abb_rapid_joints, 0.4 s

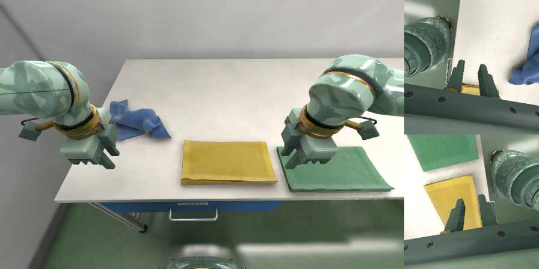R joints 99 57 -92 133 -125 107 131, 370 -214 955, 0 1 -100, -100 -1 0, 26. L joints 107 58 -101 133 121 -102 16, 370 223 955, 1 0 -100, 100 0 1, 26. Torso joints 293. Base. Head 0 52. Camera 160 0 1321, 62 0 -79, 0 -100 0
T_ROB_R: MoveAbsJ [99.2,56.9,-91.8,132.8,-125.0,107.2,131.3], vmax, fine, tool0;
T_ROB_R: g_MoveTo 25.7;
T_ROB_L: MoveAbsJ [106.8,58.3,-100.5,133.4,121.2,-101.6,16.3], vmax, fine, tool0;
T_ROB_L: g_MoveTo 25.8;
Set_torso [292.7];
Set_base [0.0,0.0,0.0];
Set_head [0.0,52.0];

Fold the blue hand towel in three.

T_ROB_R: MoveAbsJ [99.2,57.0,-91.8,132.9,-125.0,107.2,131.3], vmax, fine, tool0;
T_ROB_L: MoveAbsJ [106.9,58.2,-100.5,133.5,121.2,-101.6,16.4], vmax, fine, tool0;
Set_base [17.9,109.0,0.0];
Set_head [-0.2,52.0];
